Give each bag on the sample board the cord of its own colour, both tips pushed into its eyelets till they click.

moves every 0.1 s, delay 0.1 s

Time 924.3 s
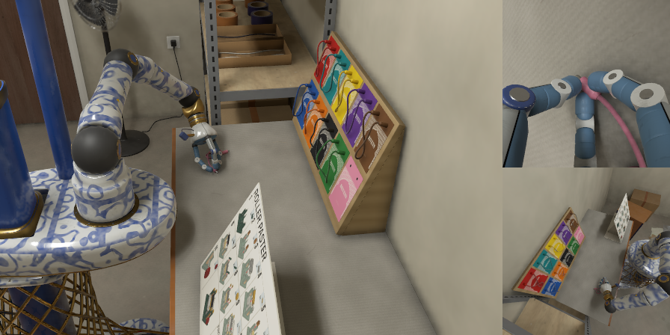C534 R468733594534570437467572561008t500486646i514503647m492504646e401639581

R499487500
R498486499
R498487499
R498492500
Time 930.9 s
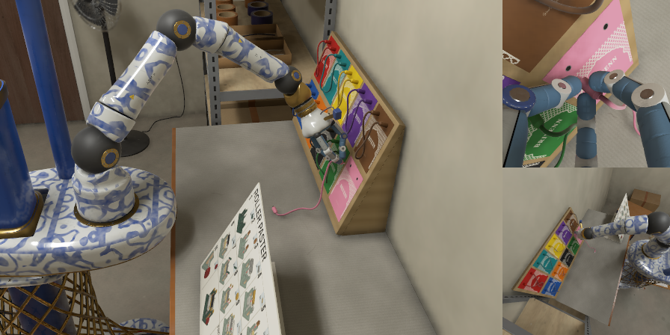C534 R558690542554578468417543463008t500486646i514503647m493504646e447600543

hold
hold
hold
hold
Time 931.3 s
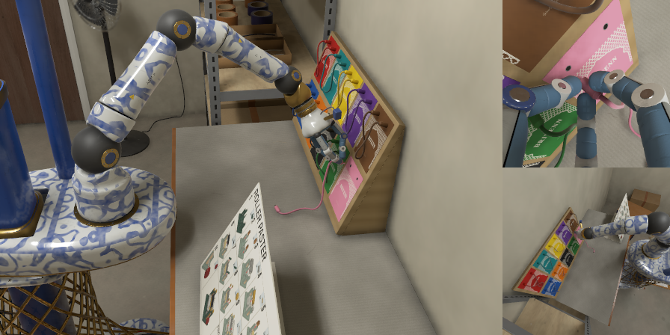C534 R558690542554578468417543463008t500486646i514503647m493504646e447600543

hold
hold
hold
hold
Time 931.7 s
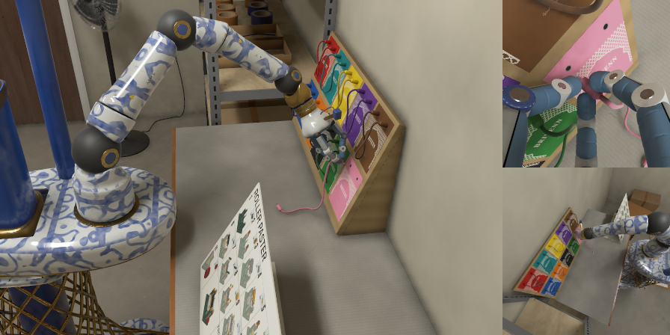C534 R558690542554578468417543463008t500486646i514503647m493504646e447600543

hold
hold
hold
hold
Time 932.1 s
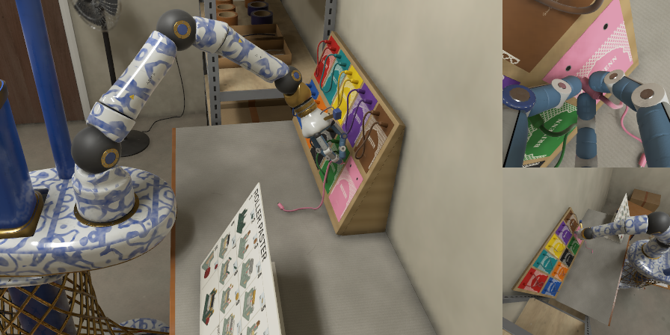C534 R558690542554578468417543463008t500486646i514503647m493504646e447600543

hold
hold
hold
hold
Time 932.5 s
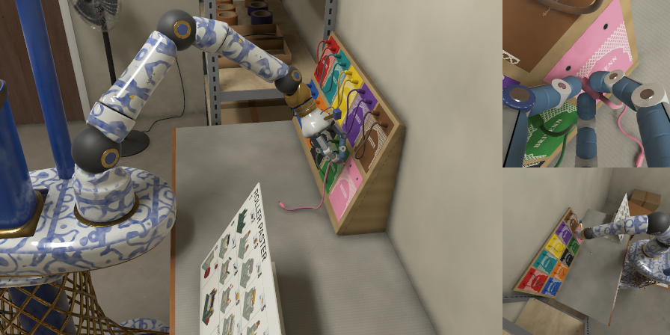C534 R558690542554578468417543463008t500486646i514503647m493504646e447600543

hold
hold
hold
hold
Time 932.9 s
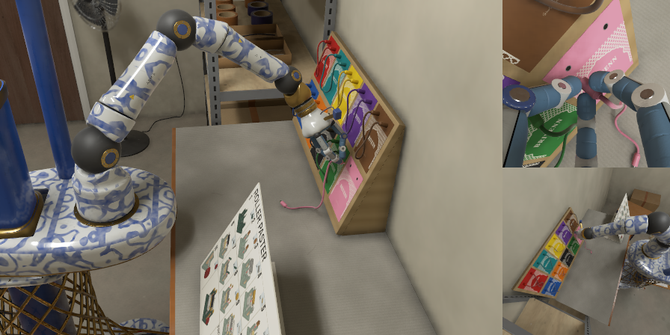C534 R558690542554578468417543463008t500486646i514503647m493504646e447600543

hold
hold
hold
hold
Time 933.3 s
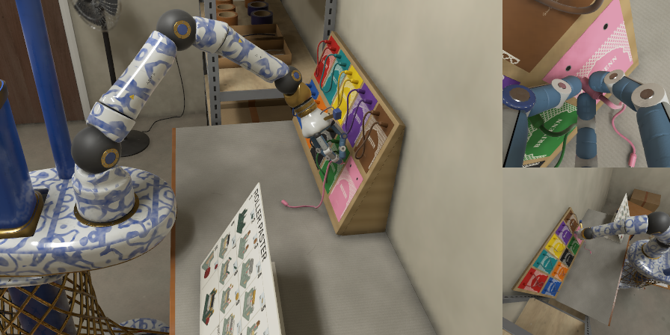C534 R558690542554578468417543463008t500486646i514503647m493504646e447600543

hold
hold
hold
hold
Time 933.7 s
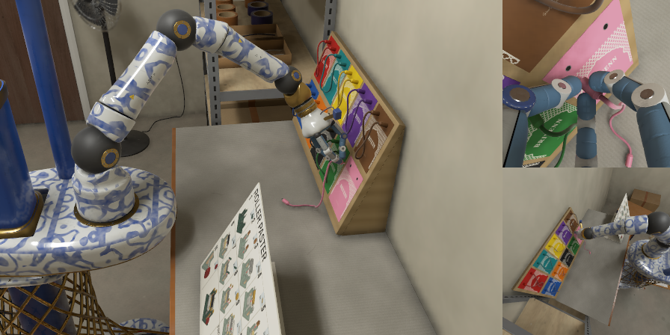C534 R558690542554578468417543463008t500486646i514503647m493504646e447600543

hold
hold
hold
hold
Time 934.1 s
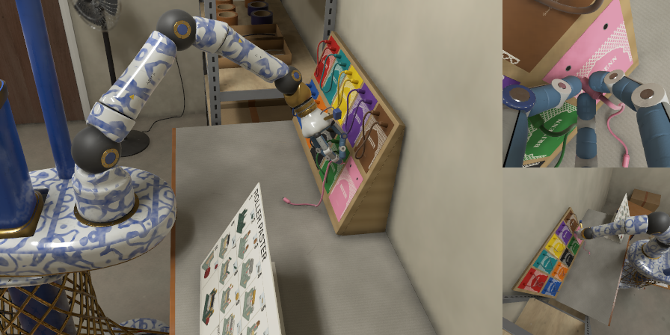C534 R558690542554578468417543463008t500486646i514503647m493504646e447600543

hold
hold
hold
hold
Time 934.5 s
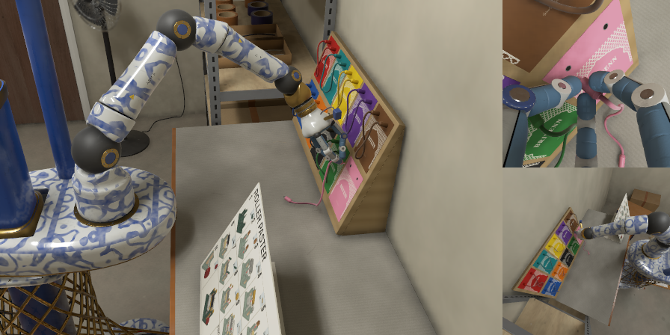C534 R558690542554578468417543463008t500486646i514503647m493504646e447600543

hold
hold
hold
hold
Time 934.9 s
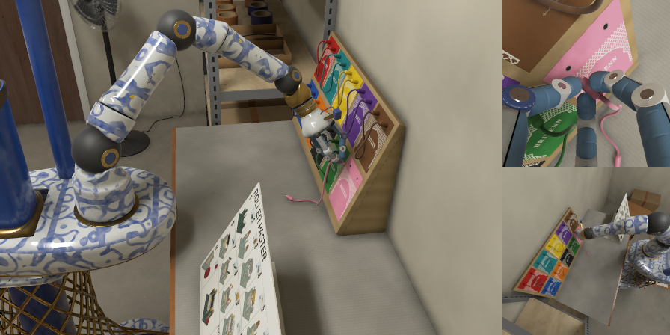C534 R558690542554578468417543463008t500486646i514503647m493504646e447600543

hold
hold
hold
hold
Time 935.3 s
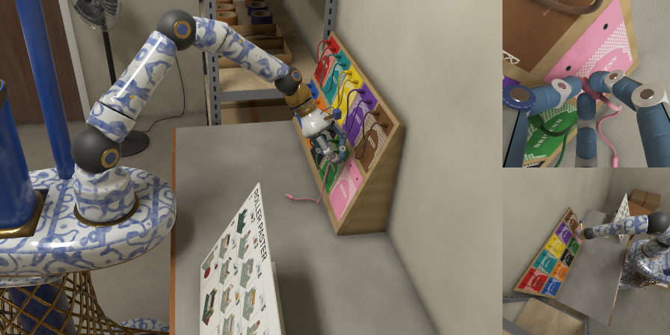C534 R558690542554578468417543463008t500486646i514503647m493504646e447600543

hold
hold
hold
hold
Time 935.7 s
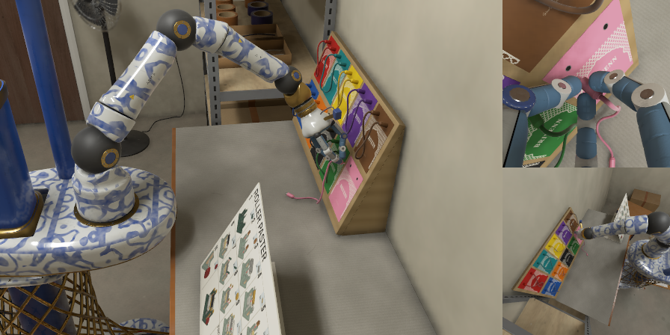C534 R558690542554578468417543463008t500486646i514503647m493504646e447600543

hold
hold
hold
hold
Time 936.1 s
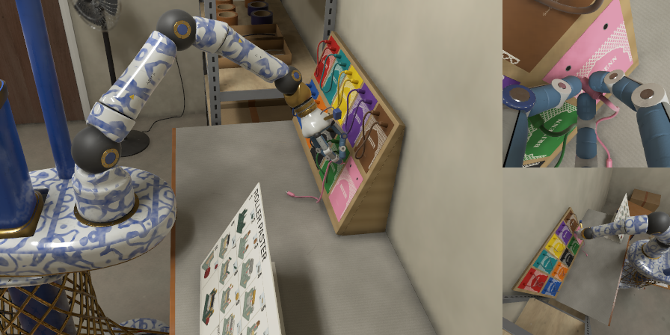C534 R558690542554578468417543463008t500486646i514503647m493504646e447600543

hold
R500502500499500500500
R502503500499500502500
R504502500499500502500
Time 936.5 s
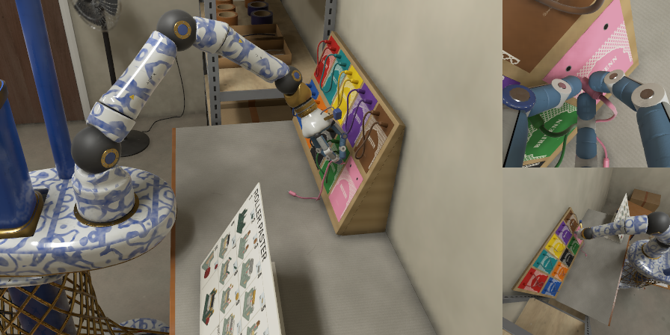C534 R558690542554578468417542463008t500486646i514503647m493504646e448600543

R503500500499500502500
R501499501
R499499501
hold
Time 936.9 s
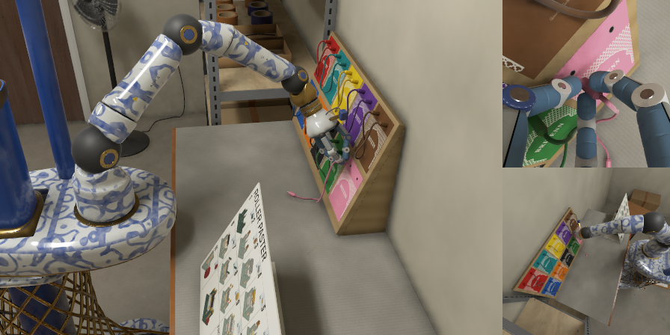C534 R561691542551579467416539463008t500486646i514503647m493504646e451602542

hold
hold
hold
hold
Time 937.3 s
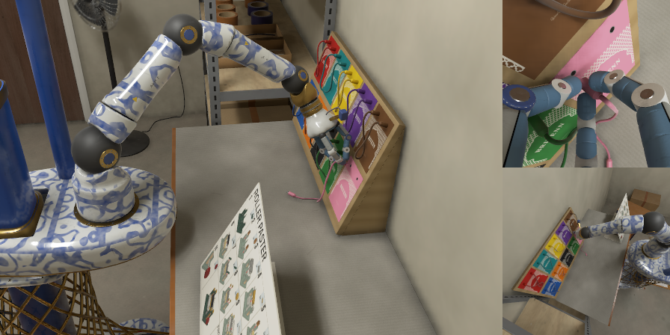C534 R561691542551579467416539463008t500486646i514503647m493504646e451602542

hold
hold
hold
hold
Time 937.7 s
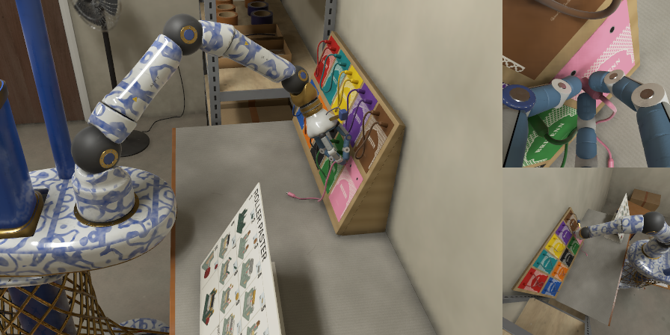C534 R561691542551579467416539463008t500486646i514503647m493504646e451602542

hold
hold
hold
hold
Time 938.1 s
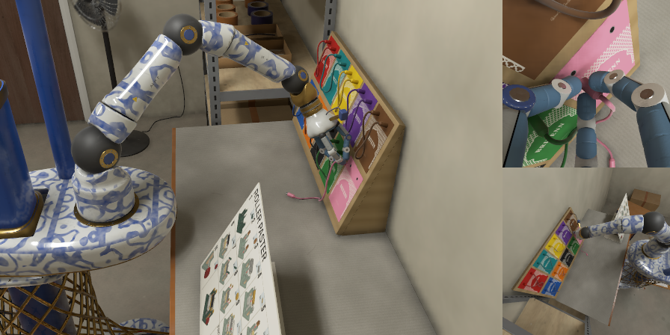C534 R561691542551579467416539463008t500486646i514503647m493504646e451602542

hold
hold
hold
hold
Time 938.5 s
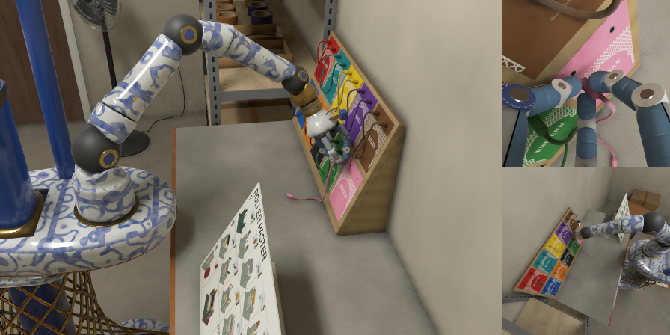C534 R561691542551579467416539463008t500486646i514503647m493504646e451602542

hold
hold
hold
hold
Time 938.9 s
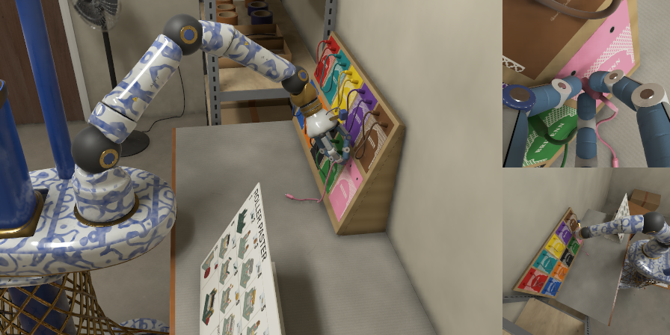C534 R561691542551579467416539463008t500486646i514503647m493504646e451602542

hold
hold
hold
hold
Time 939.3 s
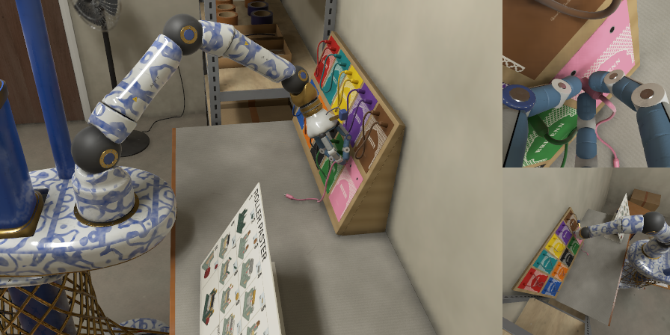C534 R561691542551579467416539463008t500486646i514503647m493504646e451602542

hold
hold
hold
hold
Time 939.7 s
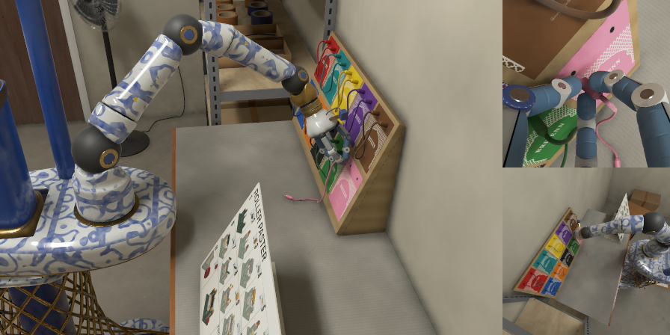C534 R561691542551579467416539463008t500486646i514503647m493504646e451602542

hold
hold
hold
hold
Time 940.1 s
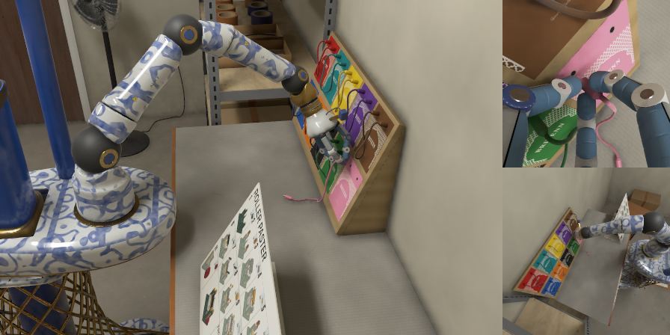C534 R561691542551579467416539463008t500486646i514503647m493504646e451602542

hold
hold
hold
hold
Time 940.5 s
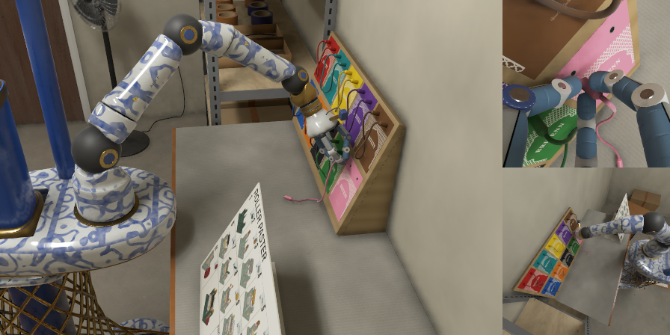C534 R561691542551579467416539463008t500486646i514503647m493504646e451602542

hold
hold
hold
hold
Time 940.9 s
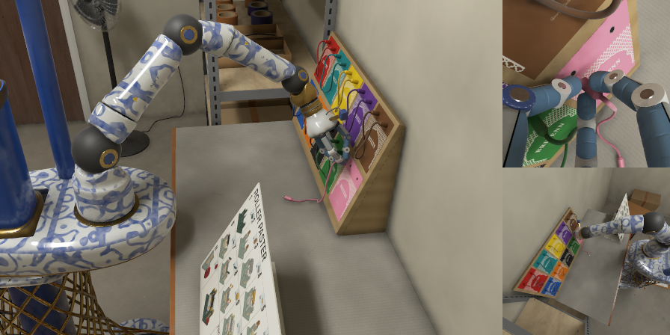C534 R561691542551579467416539463008t500486646i514503647m493504646e451602542

hold
hold
hold
hold
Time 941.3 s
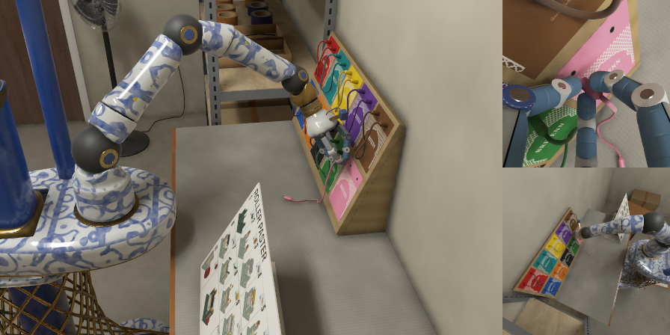C534 R561691542551579467416539463008t500486646i514503647m493504646e451602542

hold
hold
hold
hold
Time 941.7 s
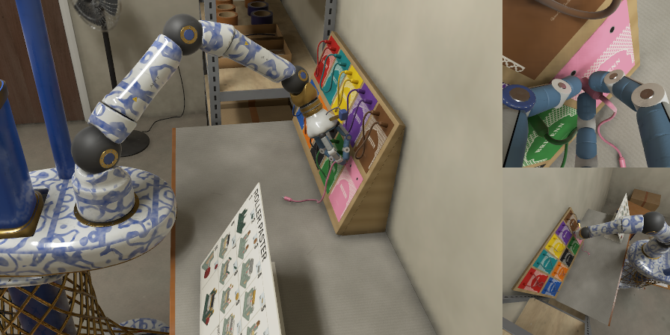C534 R561691542551579467416539463008t500486646i514503647m493504646e451602542

hold
hold
hold
hold
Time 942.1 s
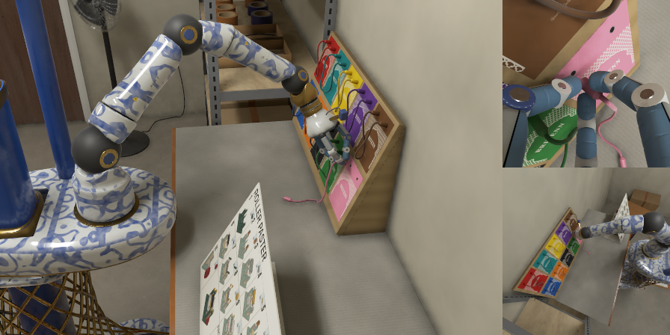C534 R561691542551579467416539463008t500486646i514503647m493504646e451602542

hold
hold
hold
hold
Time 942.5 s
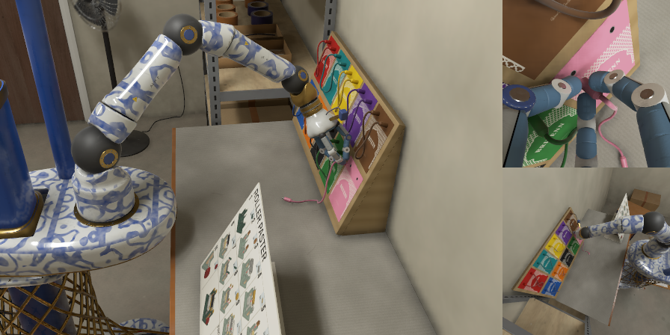C534 R561691542551579467416539463008t500486646i514503647m493504646e451602542

hold
hold
hold
hold
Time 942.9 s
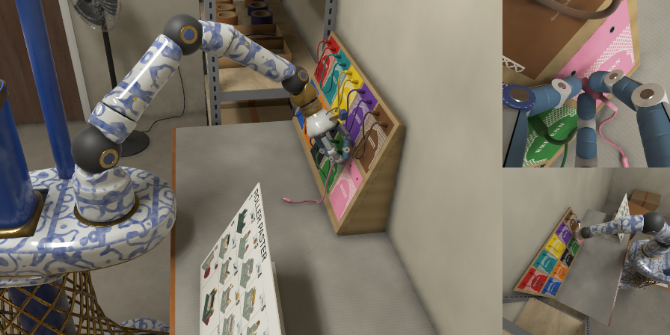C534 R561691542551579467416539463008t500486646i514503647m493504646e451602542

R499500500
R501500500499501499500
R502501500
R501502500
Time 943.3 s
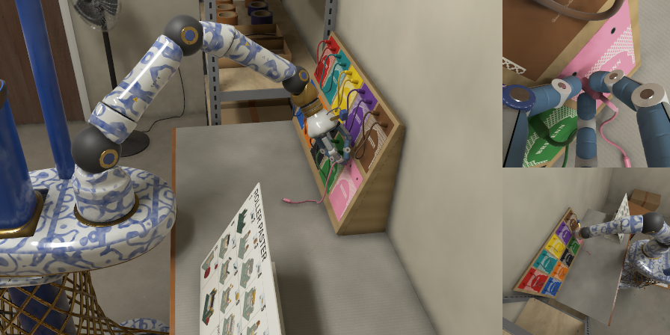C534 R561691542551579466415539464008t500486646i514503647m493504646e452603542

R500503500
R499502500
R499501501
R500501500
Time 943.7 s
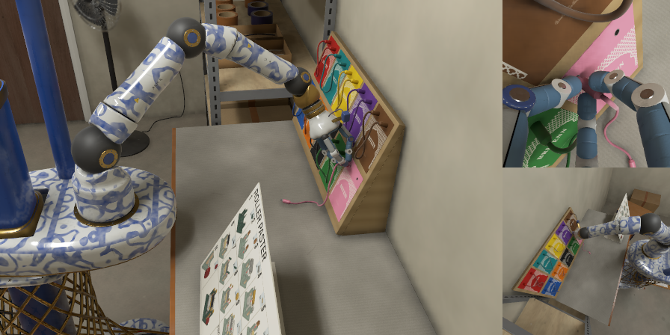C534 R563692542551579466415539464008t500486646i514503647m493505646e453604542

hold
hold
hold
hold
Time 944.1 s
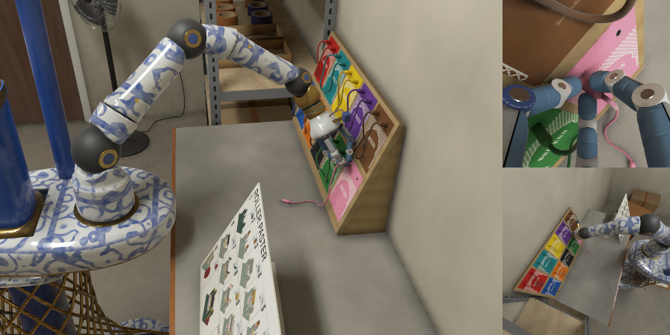C534 R563693542551579466415539464009t500486646i515503647m493505646e453604542

hold
hold
hold
hold
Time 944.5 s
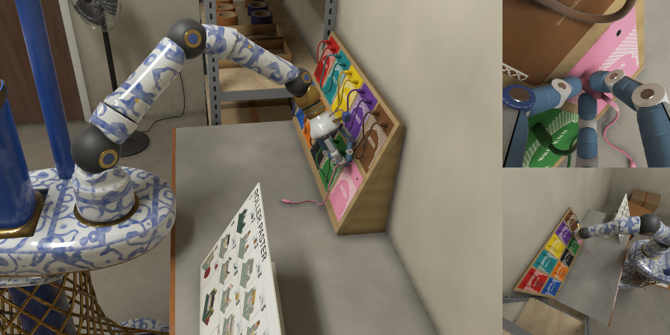C534 R563693542551579466415539464009t500486646i515503647m493505646e453604542

hold
hold
hold
hold
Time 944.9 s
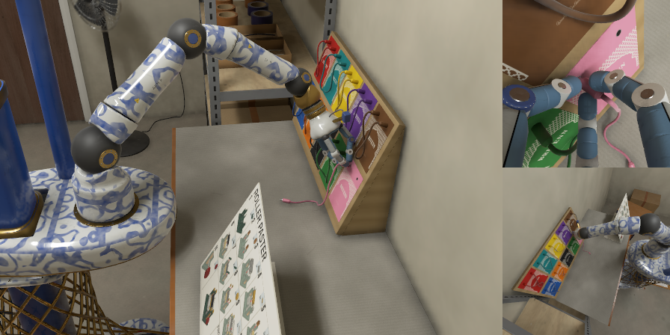C534 R563693542551579466415539464009t500486646i515503647m493505646e453604542

hold
hold
hold
hold
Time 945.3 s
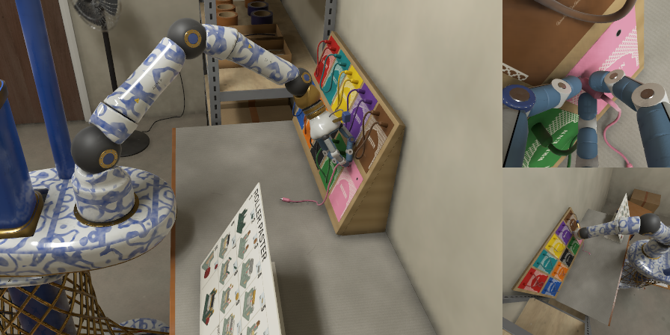C534 R563693542551579466415539464009t500486646i515503647m493505646e453604542

hold
hold
hold
hold
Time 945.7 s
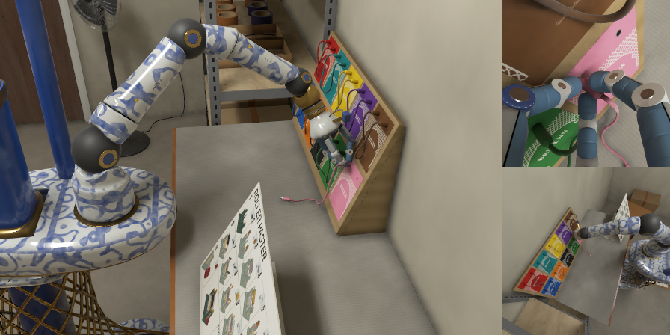C534 R563693542551579466415539464009t500486646i515503647m493505646e453604542

R499501501
R500501501
R500501501
R500501502
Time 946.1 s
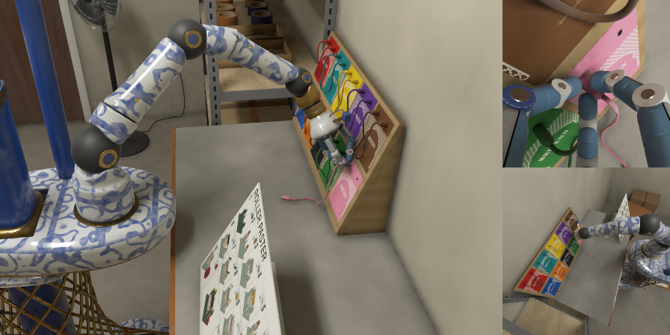C534 R563693542551579466415539464009t500486646i515504648m494506646e454605542

R500501501
R500500500
R500500499
R499501498
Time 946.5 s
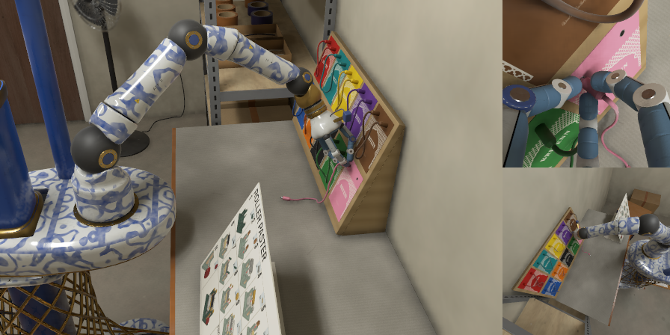C534 R564693543551579466415539464009t500487646i515505648m494506646e454605542

R499502499
hold
R499501501
hold
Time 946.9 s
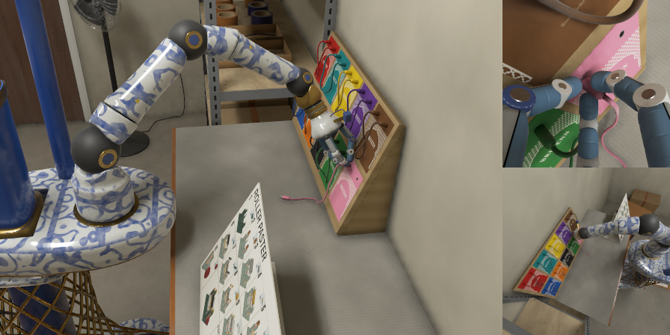C534 R564693542551579466415539464009t500487646i515505648m494506646e454605542

R499501500
hold
hold
hold
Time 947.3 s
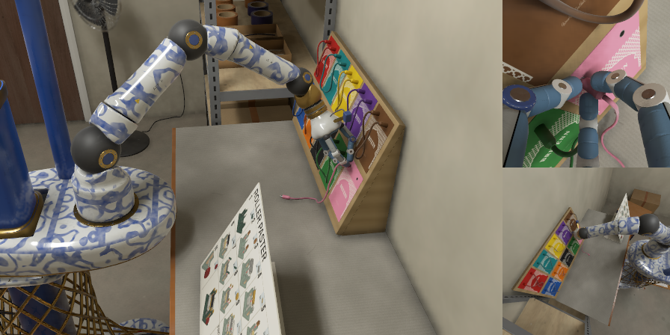C534 R564693543551579466415539464009t500487646i515505648m494506646e454605542

hold
hold
hold
hold
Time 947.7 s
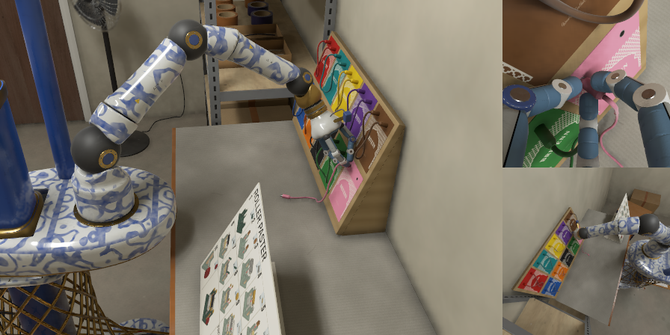C534 R564693543551579466415539464009t500487646i515505648m494506646e454605542

hold
hold
hold
hold
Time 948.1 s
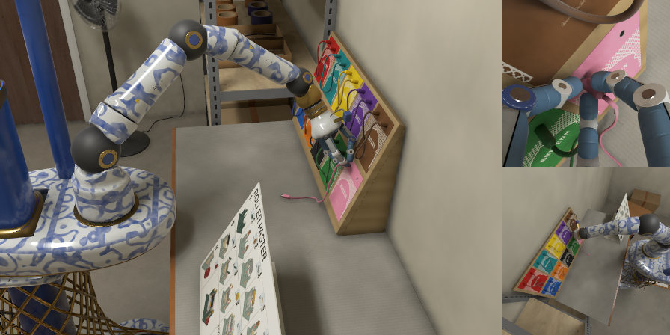C534 R564693543551579466415539464009t500487646i515505648m494506646e454605542

hold
hold
hold
hold
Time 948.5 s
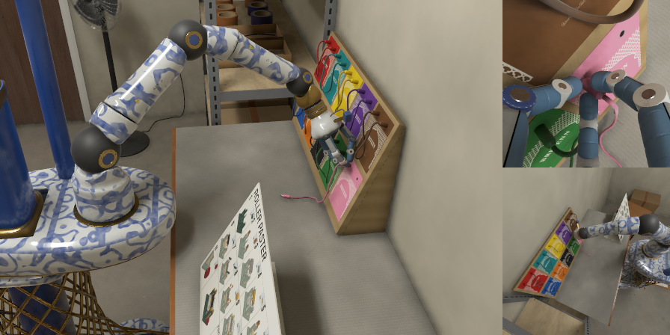C534 R564693543551579466415539464009t500487646i515505648m494506646e454605542

hold
hold
hold
hold
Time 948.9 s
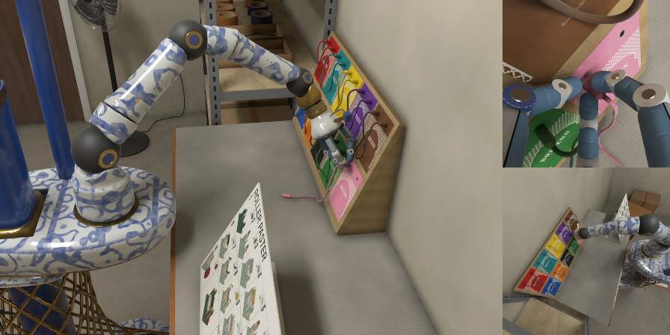C534 R564693543551579466415539464009t500487646i515505648m494506646e454605542

hold
hold
hold
hold
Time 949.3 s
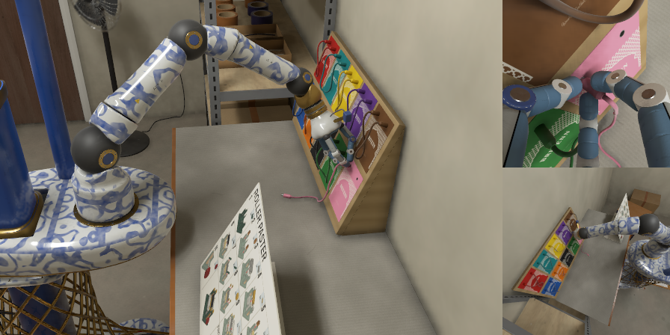C534 R564693543551579466415539464009t500487646i515505648m494506646e454605542

hold
hold
hold
hold
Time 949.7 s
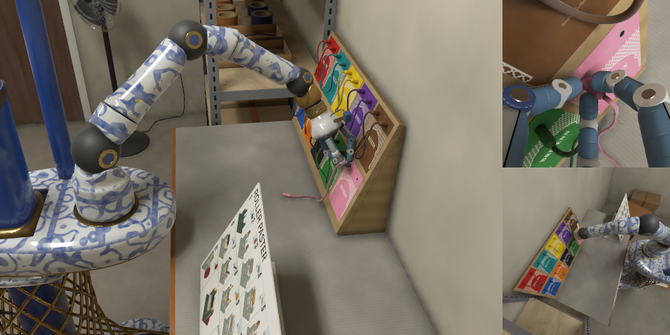C534 R564693543551579466415539464009t500487646i515505648m494506646e454605542

hold
hold
hold
hold
